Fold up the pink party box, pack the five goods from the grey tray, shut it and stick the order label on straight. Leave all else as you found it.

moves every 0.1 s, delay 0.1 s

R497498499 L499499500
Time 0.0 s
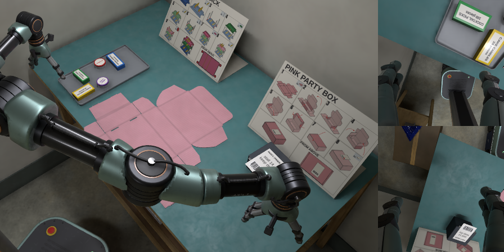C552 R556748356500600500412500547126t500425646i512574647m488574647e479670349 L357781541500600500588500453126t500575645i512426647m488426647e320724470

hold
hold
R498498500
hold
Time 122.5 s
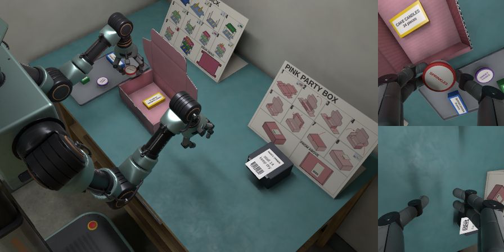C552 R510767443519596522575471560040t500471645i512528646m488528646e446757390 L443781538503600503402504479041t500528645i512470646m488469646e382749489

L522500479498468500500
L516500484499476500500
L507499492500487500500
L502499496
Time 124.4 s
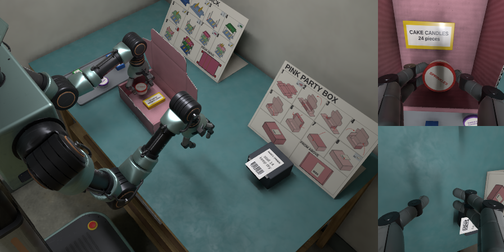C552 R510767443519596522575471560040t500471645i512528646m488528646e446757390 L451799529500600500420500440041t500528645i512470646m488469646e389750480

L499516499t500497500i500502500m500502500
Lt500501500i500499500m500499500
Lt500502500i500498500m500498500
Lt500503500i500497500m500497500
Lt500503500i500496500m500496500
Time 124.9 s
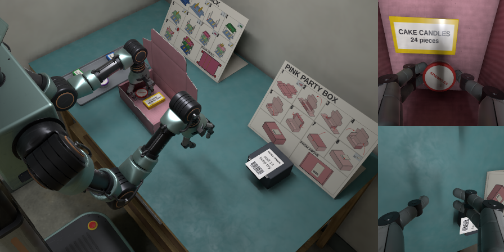C552 R510767443519596522575471560040t500471645i512528646m488528646e446757390 L451804528500600500420500440045t500530646i512469647m488467647e388750479

Li500497500m500497500
Lt500503500m500499500
Lt500503500
hold
L499497499
L499487499501500499500
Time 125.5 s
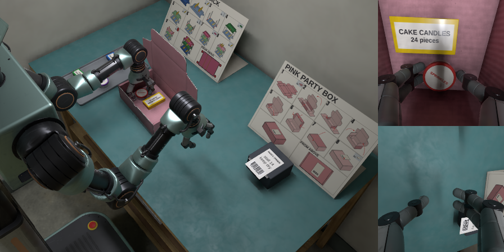C552 R510767443519596522575471560040t500471645i512528646m488528646e446757390 L451804528500600500420500440053t500535646i512466647m488465647e388750479

L499473499502500498500
L499457499
L497446502501500499500t500502500i500498500m500499500
L488454514501500499500
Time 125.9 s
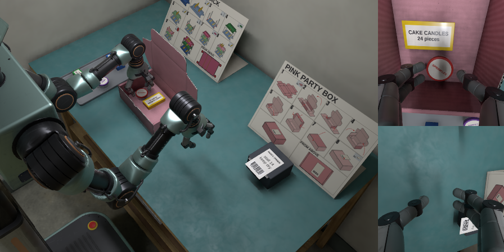C552 R510767443519596522575471560040t500471645i512528646m488528646e446757390 L451791528502600502420503440053t500535646i512466647m488465647e389750479

L475471527501500499500i500499500
L463486542
L457495551499500501500
L457502557
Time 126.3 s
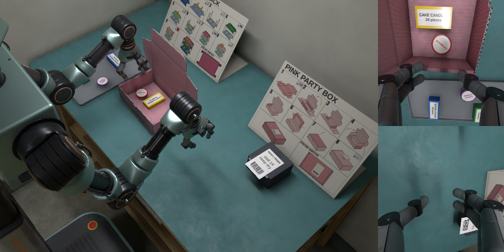C552 R510767443519596522575471560040t500471645i512528646m488528646e447757390 L443780538504600504420505440055t500537646i512464647m488464647e383749488

L461506557498499501500
L465509560499499501500
L469511559499499501500
L476510548500500501500
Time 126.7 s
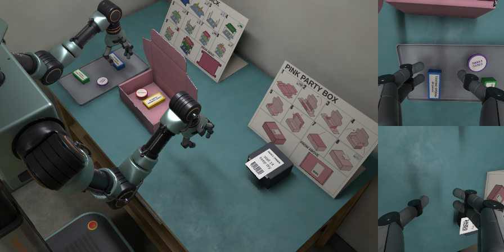C552 R509767443519596522575471560040t500471645i512528646m488528646e446757390 L425784566501600501421502439056t500537646i512464647m488464647e371740510

L482507535500500501500
L491503518
hold
L500499498
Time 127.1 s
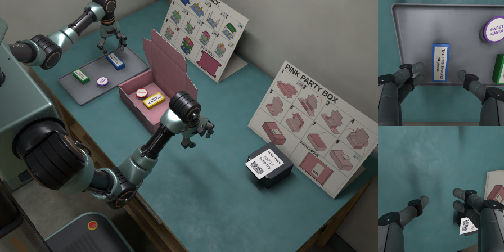C552 R509767443520596522575471560040t500471645i512528646m488528646e446757390 L419787579500600500421500439056t500537646i512464647m488464647e371734515

hold
hold
hold
hold
L501498498
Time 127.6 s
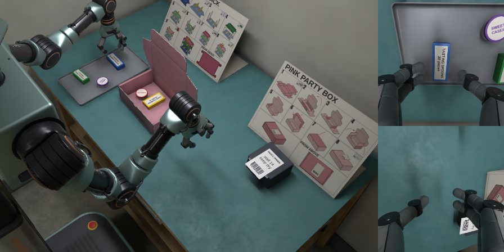C552 R509767443519596522575471560040t500471645i512528646m488528646e446757390 L419787579500600500421500439056t500537646i512464647m488464647e371735515

hold
hold
hold
L498508500
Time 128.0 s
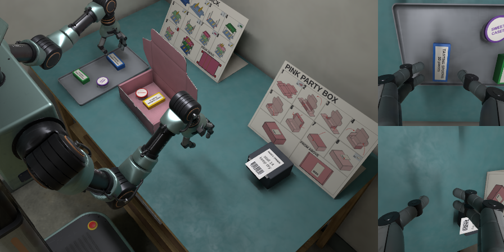C552 R509767443519596522575471560040t500471645i512528646m488528646e446757390 L419786579500600500421500439056t500537646i512464647m488464647e371734515

L497518502500501500500
L496526502
L497529502500501500500
L498530500
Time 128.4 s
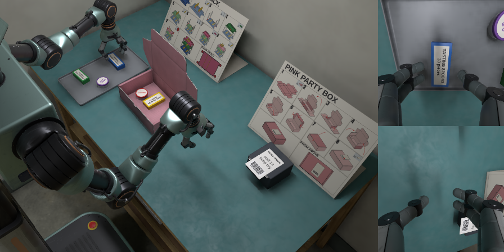C552 R509767443519596522575471560040t500471645i512528646m488528646e446757390 L418797580500600500420500440056t500537646i512464647m488464647e373734514

L499525499
L499515499
hold
hold
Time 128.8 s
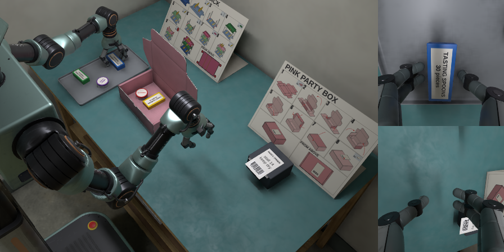C552 R510767443520596522575471560040t500471645i512528646m488528646e446757390 L418804580500600500420500440055t500537646i512465646m488465646e374734514

Lt500496500i500504500m500504500
Lt500495500i500505500m500505500
Lt500495500
Lt500495500i500505500m500505500
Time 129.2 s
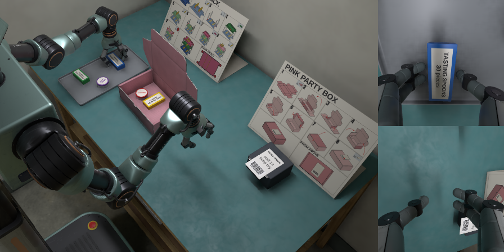C552 R510767443519596522575471560040t500471645i512528646m488528646e446757390 L418804580500600500420500440048t500533646i512468646m488468646e374734514

Lt500495500i500505500m500505500
Lt500495500i500505500m500505500
Lt500495500i500505500m500505500
Lt500495500i500505500m500505500
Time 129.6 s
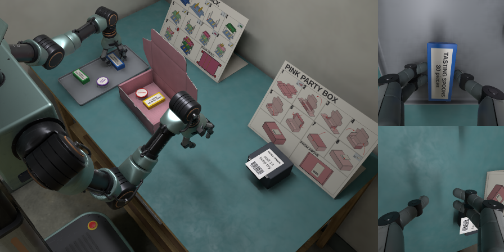C552 R509767443519596522575471560040t500471645i512528646m488528646e446757390 L418804580500600500420500440038t500528646i512473647m488473647e374734514

Lt500499500i500501500m500505500
L500500498t500496499i500502500m500501500
Lt500492498i500504499m500504499
Lt500488496i500508498m500507498
Lm500508498
Lt500488497i500509498m500509498
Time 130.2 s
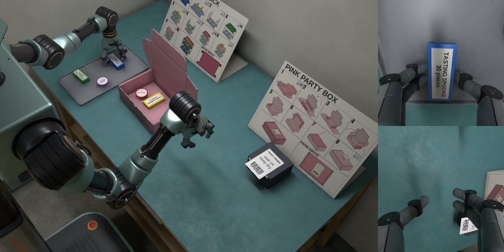C552 R509767443519596522575471560040t500471645i512528646m488528646e447757390 L418804580500600500420500440035t500526645i512474647m488474647e374734514

hold
Lt500489497
hold
L499498498
L499488498
L500476498500501500500
L502463496500503500500
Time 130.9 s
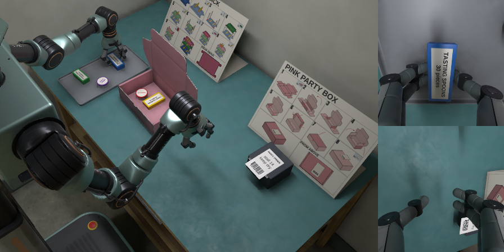C552 R510767443519596522575471560040t500471645i512528646m488528646e446757390 L418802580500600500420500440035t500526645i512474646m488474647e373734514

L503457490500508500500
L508463479501517500500
L514474468501527499500
L520483459501535499500
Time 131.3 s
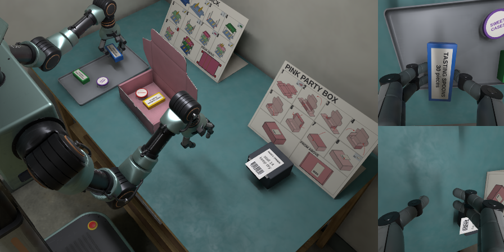C552 R509767443520596522575471560040t500471645i512528646m488528646e446757390 L420786574500600501411501455035t500526645i512474646m488474647e370739511

L522487455501539499500
L525490451501541500500
L526491450502541500500
L528493452502539500500
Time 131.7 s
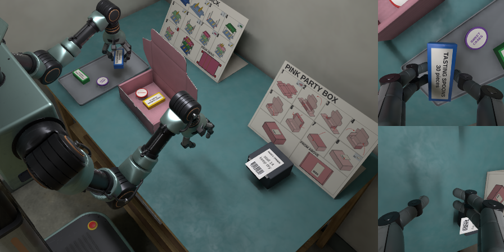C552 R509767443519596522575471560040t500471645i512528646m488528646e446757390 L429782558503600502400503502035t500526645i512474646m488474647e372745503

L532496452502538500500
L538498451501536501500
L543499450501535501500
L548500456499529501500
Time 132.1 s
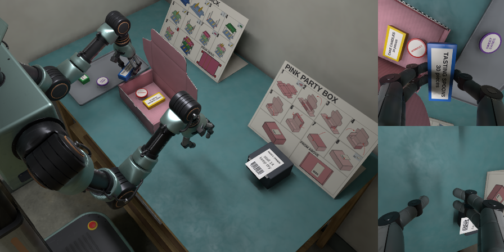C552 R509767443520596522575471560040t500471645i512528646m488528646e446757390 L442780539504600503416501554035t500526645i512474646m488474647e382750489

L548501466498520501500
L543501474497513501500
L531501483498508500500
L517500491
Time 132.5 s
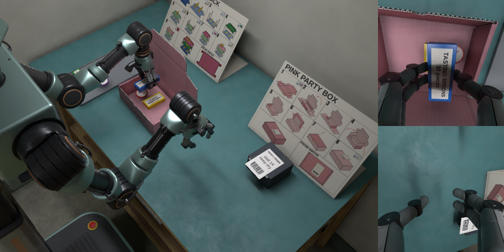C552 R510767443519596522575471560040t500471645i512528646m488528646e446757390 L461781524503600500437502578035t500526645i512474646m488474647e398745478

hold
hold
hold
hold
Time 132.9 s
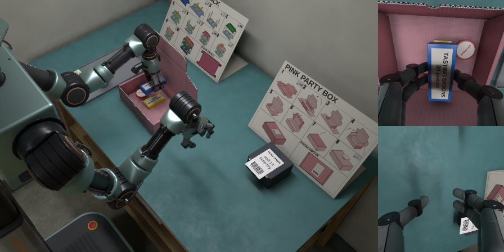C552 R510767443519596522575471560040t500471645i512528646m488528646e446757390 L466781521503600499440503580035t500526645i512474646m488474647e401743477

hold
L499500500
L498500500
hold
hold
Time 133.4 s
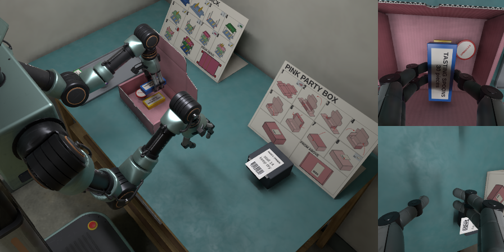C552 R510767443519596522575471560040t500471645i512528646m488528646e446757390 L466782521503600499440503580035t500526645i512474646m488474647e401743477

hold
L499508500500500501500
L499518500
L499528500501500501500
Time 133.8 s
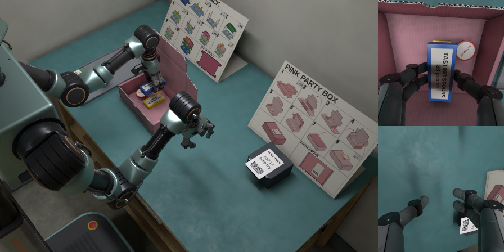C552 R510767443519596522575471560040t500471645i512528646m488528646e446757390 L465785522502600499440502580035t500526645i512474646m488474647e400743477

L499532500501500501500
L498530499500500501500
L499521500t500492498i500507498m500507498
L499512500499500499500t500497499i500502499m500502499
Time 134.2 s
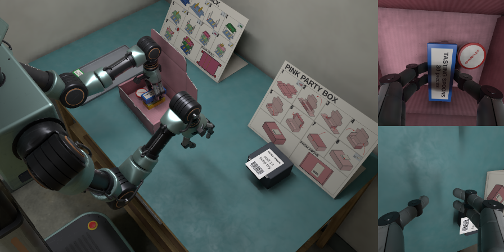C552 R510767443519596522575471560040t500471645i512528646m488528646e446757390 L465797522501600499440501580035t500526645i512474646m488474647e399744477

Lt500501500i500499500m500499500
L499499499t500502500i500498500m500498500
Lt500503500i500497500m500497500
Lt500504500i500496500m500496500
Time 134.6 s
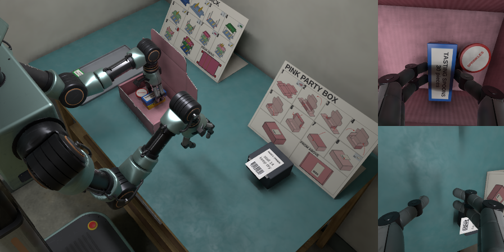C552 R510767443519596522575471560040t500471645i512528646m488528646e446757390 L465799522501600498440502580040t500529645i512472646m488472647e399744477

Li500497500
hold
L499497500
L499486500501500498500
L498473500502500496500t500502500i500498500m500498500
